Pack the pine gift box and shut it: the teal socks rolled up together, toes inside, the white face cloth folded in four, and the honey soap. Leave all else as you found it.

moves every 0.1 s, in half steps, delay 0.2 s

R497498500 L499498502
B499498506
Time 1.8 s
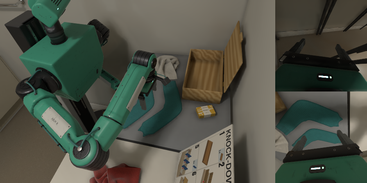C546 R496664397500600499458499409110e447635323 L479753442556552436431486429110e383714543

B495494521
B491489538
B490486547
B491487543
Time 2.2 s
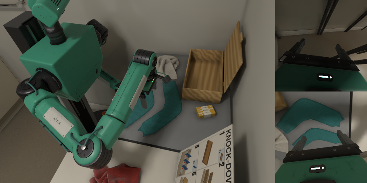C546 R497664401500600499462499408110e449635324 L478753445558553438434486426110e380714543

R501500498 B494491528
L501500498
hold
hold
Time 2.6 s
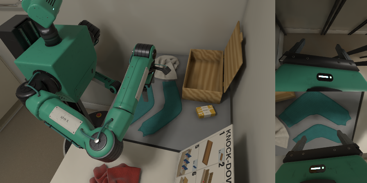C546 R497664410500600499472499404110e459635329 L473753452564552444442486420110e365714539

hold
hold
hold
hold
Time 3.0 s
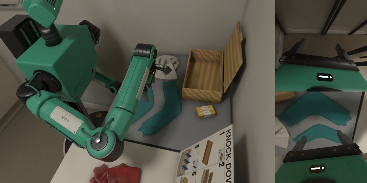C546 R497664410500600499472499404110e459636329 L474753452564552444442486420110e365714538

L476528540516496518460
L454556578530492536460
L442562597537490544460
L442556600538492545466
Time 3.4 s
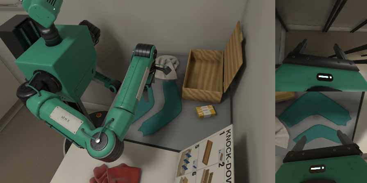C546 R497664410500600499472499404110e459636329 L470757457560562450445487418084e363713538

L441548601540492546500
L440536603540490546500
L436526605541490548500
L439518597539490544500
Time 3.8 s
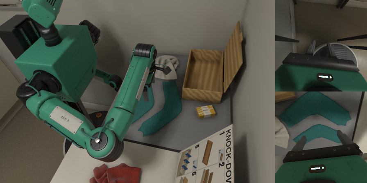C546 R497664410500600499472499404110e459636329 L458768478538589473454493412040e359709541

L461508563526494528500
hold
hold
hold
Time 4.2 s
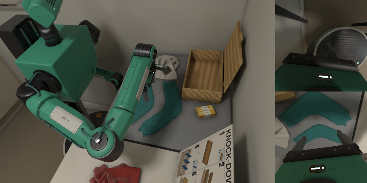C546 R497664410500600499472499404110e459636329 L448771494515599495459502409040e359709542

R497496500 L500498500
R497492500 L499494502
R497486500e500488500 L499486502e501488496
R499478502e500480500 L500478500e501478496
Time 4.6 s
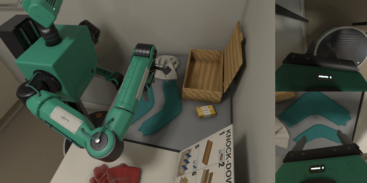C546 R497663410500600499472499404110e459635329 L448771494515599496459502409040e359709542

R498472499e500472500 L500472500e502472497
R498468499e500468500 L500468500e503470500
R497460500e500462500 L497462500e501464498
R499454502e502458501 L497456500e501460498
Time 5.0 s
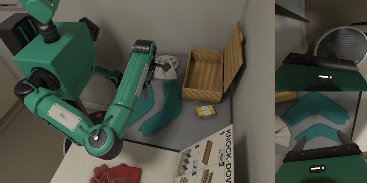C546 R497659409500600499472499404110e459631329 L448766494515599496459502409040e359705541

R497448500e502456501 L497450500e503460500
R497452500e502456501 L500450500e503462500
R497456500e500458500 L500454500e503462500
R498458499e500460500 L500460500e501462498
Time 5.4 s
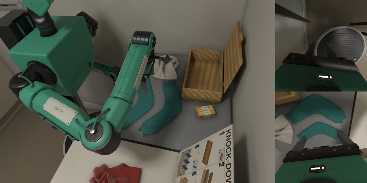C546 R497650410500600499472499404110e459623329 L448758494515599496459502409040e359697541

R498458499e500462500 L500460500e501462498
R497458500e502462501 L497460500e501462498
R499460502e502462501 L497460500e503462500
R499462502e500462500 L497462500e503462500
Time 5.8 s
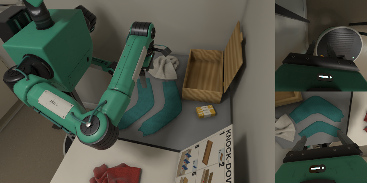C546 R497640409500600499472499404110e459614329 L448748494515599496459502409040e359688541

R497460500e500460500 L500460500e503462500
R497458500e500460500 L500460500e504462498
R497458500e500462500 L500460500e503462500
R497460500e500462500 L497460500e501462498
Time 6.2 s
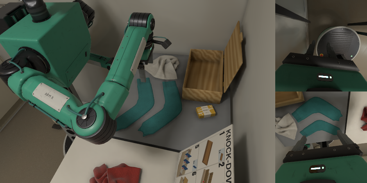C546 R497632410500600499472499404110e459605329 L448740494515599496459502409040e359680542

R497460500e500462500 L497460500e501462498
R498460499e500462500 L497460500e501462498
R497458500e500462500 L500458500e503462500
R497458500e500460500 L500458500e503462500
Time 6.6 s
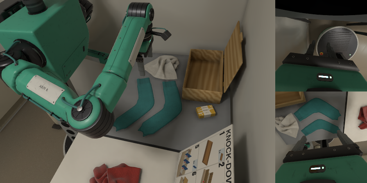C546 R497623410500600499472499404110e459597329 L448731494515599496459502409040e359672541

R497458500e500460500 L500458500e503462500
R497458500e500460500 L497460500e501462498
R497462500e500464500 L497462500e501462498
R497462500e500464500 L497462500e501462498
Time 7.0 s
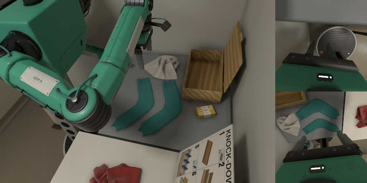C546 R497615410500600499472499404110e459589329 L448723494515599496459502409040e359663542

R500460500e500462500 L500460500e503462500
R500458500e500460500 L500458500e504462498
R497458500e500460500 L499460502e503462500
R497460500e500462500 L497460500e501462498
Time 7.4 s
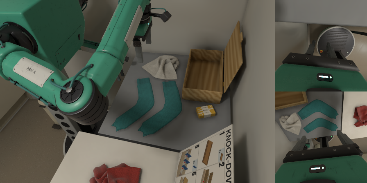C546 R497607410500600499472499404110e459580329 L448714494515599496459502409040e359655541

R497458500e500460500 L497460500e503462500
R497460500e500462500 L498460499e503462500
R497458500e500460500 L500458500e503462500
R497458500e500460500 L499458502e502462497
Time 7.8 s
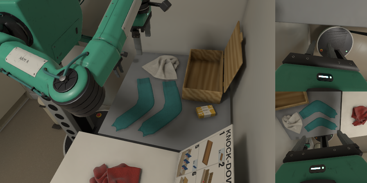C546 R497598410500600499472499404110e459572329 L448706494515599496459502409040e359646542

R497460500e500462500 L497460500e501462498
R497460500e500462500 L497460500e503462500
R497458500e500460500 L498458499e503462500
R497456500e500460500 L500458500e504462498
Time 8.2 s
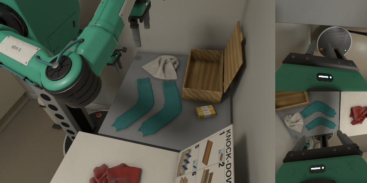C546 R497590410500600499472499404110e459563329 L448698494515599496459502409040e359638541

R497458500e500462500 L497460500e502462497
R497462500e500462500 L497462500e501462498
R497460500e500462500 L497460500e503462500
R497460500e500462500 L499460502e503462500
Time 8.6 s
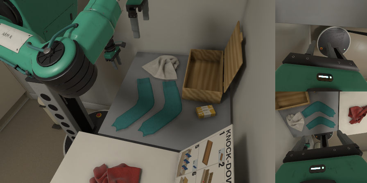C546 R497581410500600499472499404110e459555329 L448689494515599496459502409040e359629541

R497460500e500462500 L499460502e504462498
R497458500e500460500 L498460499e504462498
R498458499e500460500 L498458499e504462498
R497460500e500462500 L497462500e503462500
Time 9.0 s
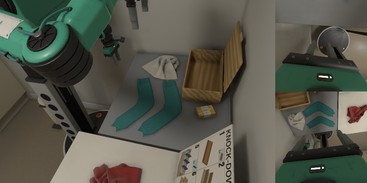C546 R497573410500600499472499404110e459547329 L448681494515599496459502409040e359621542

R497466500e500466500 L497466500e503462500
R497474500e500470500 L497474500e502466497
R497482500e498480499 L499480502e502478497
R497488500e500488500 L500488500e504490498
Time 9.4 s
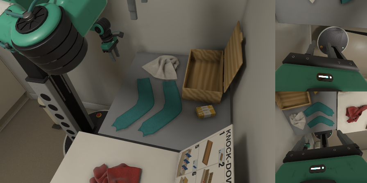C546 R497566410500600499472499404110e459539329 L448673494515599496459502409040e359612542

hold
hold
R495502503503504502460e497500495 L503496500
R476524517525528517460e480492474 L525492494
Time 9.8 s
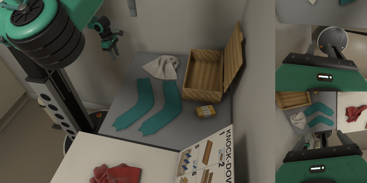C546 R497564410500600499472499404110e459535329 L448672494515599496459502409040e359609541

R458546534547554531460e460516451 L551490487500498500500
R452548536555568540464e451558449 L566488481
R453536534554572548500e446590455 L570486479500498500500
R457524532549572554500e444598464 L569488480499498502500
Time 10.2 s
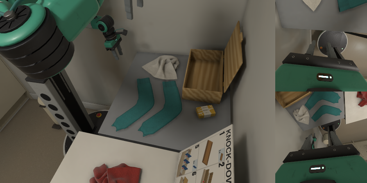C546 R492571414488597522447513416053e455536324 L456671492515599496460502408040e364613539

R461514530544568560500 L563490481499496502500
R467504525542566563500 L562492480500496500500
R474496520538564565500 L560494478500496500500
R483492512535562568500 L560496476500494500500
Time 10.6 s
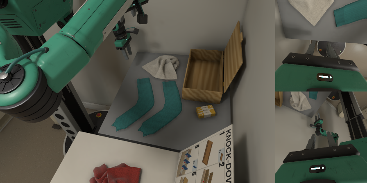C546 R484576421475574563409505458040e443555315 L471668488514599496462501407040e379623533

R492490504534558573500 L559498473499494502500
R498488496533556574500 L558500472500494503500
R505488491532554576500e431530474 L555500472500494503500
R511492483531552577500e433522475 L553502471499492502500
